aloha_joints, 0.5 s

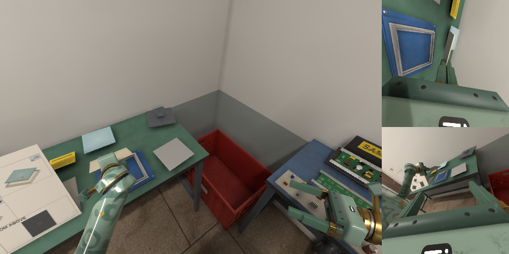R joints -32 40 22 123 -78 66 -77, 320 -264 231, 48 85 -19, 78 -52 -35, 110. L joints 0 4 -12 124 -12 -96 -19, 444 310 174, 64 56 -53, 45 28 85, 1. Torso joints 404. Base. Camera 128 3 648, 74 3 -67, 4 -100 0
[-0.004, 0.069, -0.211, 2.163, -0.218, -1.672, -0.335, 0.01, -0.562, 0.698, 0.390, 2.141, -1.359, 1.144, -1.341, 1.00, 0.404, 0.000, 0.000, 0.000]

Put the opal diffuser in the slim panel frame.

[-0.025, 0.095, -0.239, 2.060, -0.276, -1.570, -0.268, 0.00, -0.562, 0.698, 0.390, 2.141, -1.358, 1.144, -1.342, 1.00, 0.404, 0.000, 0.000, 0.000]
